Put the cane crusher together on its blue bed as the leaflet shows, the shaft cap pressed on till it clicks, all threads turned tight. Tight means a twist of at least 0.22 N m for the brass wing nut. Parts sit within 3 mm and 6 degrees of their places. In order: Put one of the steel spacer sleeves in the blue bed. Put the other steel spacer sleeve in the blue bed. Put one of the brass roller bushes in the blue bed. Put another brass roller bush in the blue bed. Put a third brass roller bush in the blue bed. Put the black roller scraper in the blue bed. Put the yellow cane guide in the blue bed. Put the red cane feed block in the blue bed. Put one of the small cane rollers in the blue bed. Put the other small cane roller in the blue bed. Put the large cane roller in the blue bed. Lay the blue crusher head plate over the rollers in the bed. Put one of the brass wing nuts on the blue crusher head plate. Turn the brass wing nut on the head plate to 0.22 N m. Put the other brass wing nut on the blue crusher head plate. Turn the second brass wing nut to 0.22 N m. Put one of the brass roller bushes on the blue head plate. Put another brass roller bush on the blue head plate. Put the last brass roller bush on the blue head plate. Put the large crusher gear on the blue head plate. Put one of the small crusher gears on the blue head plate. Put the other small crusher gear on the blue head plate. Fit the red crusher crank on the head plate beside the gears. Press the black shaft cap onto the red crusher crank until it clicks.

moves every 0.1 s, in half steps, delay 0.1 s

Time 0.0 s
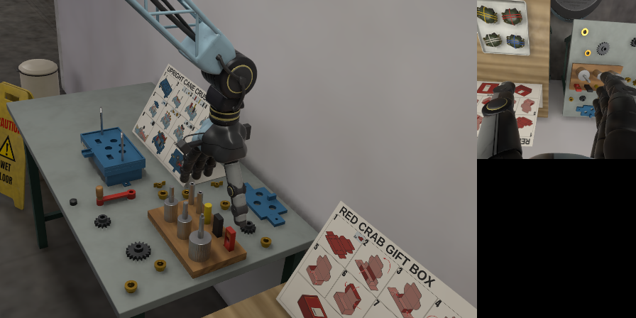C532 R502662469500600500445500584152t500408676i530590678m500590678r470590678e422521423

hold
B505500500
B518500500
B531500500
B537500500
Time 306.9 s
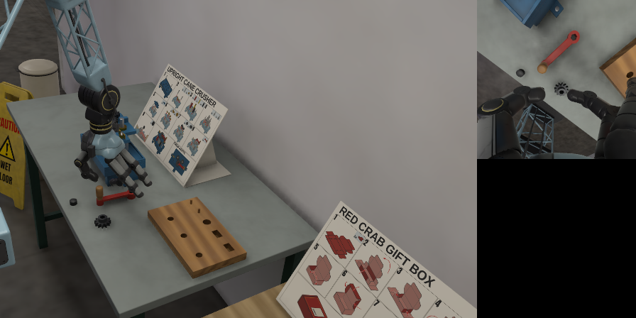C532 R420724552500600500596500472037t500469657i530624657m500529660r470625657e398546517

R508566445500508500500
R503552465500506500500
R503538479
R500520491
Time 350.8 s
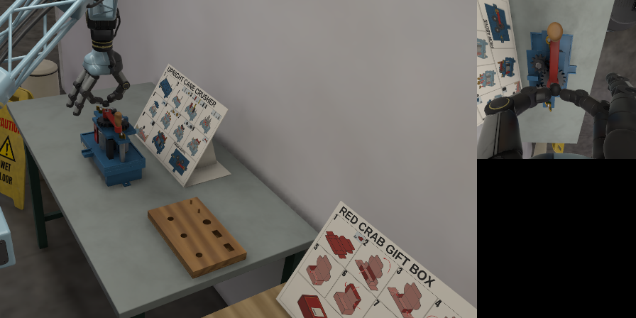C532 R409687615500600499416499446013t500479658i530598675m500516661r470600674e430561515

hold
Ri500498501r500497501
hold
hold
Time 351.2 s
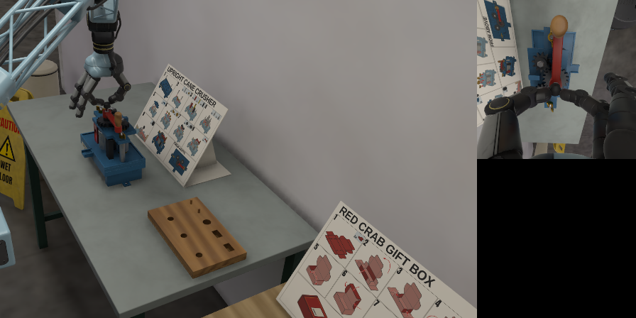C532 R409688616500600500416500446013t500479658i530596676m500516661r470596676e429562517

Ri500499500r500498500
R498500499
R497502501
R497504501
R500506500
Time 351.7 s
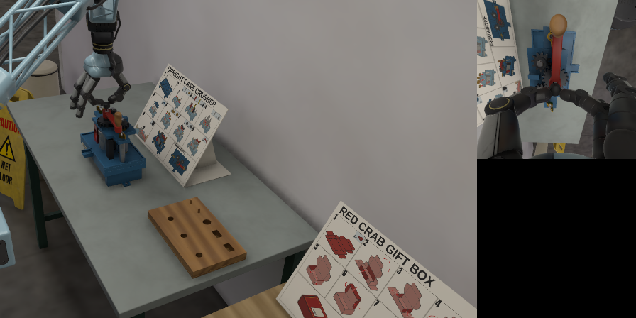C532 R409688616500600500416500446013t500479658i530594676m500516661r470594676e429562517

R500506500
R500504500
R500504500
R501504498
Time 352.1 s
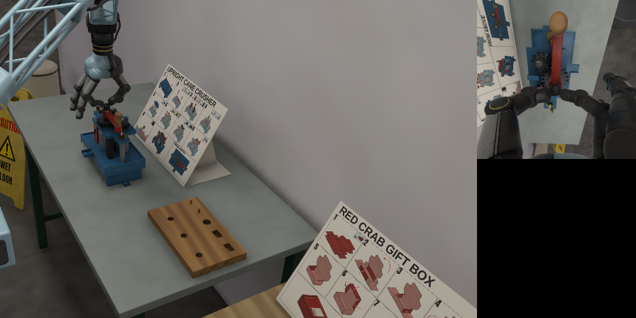C532 R409689617500600500416500446013t500479658i530594676m500516661r470594676e429563517

R501506498
R500508500
R500508500
hold
